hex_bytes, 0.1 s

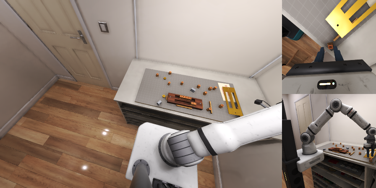R 748 648 189, 0 100 0, 82 0 58, 32. Base. Camera 1574, 0 84 54, 100 0 0

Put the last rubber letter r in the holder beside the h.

7F78088188127FC7E8B5E800800800
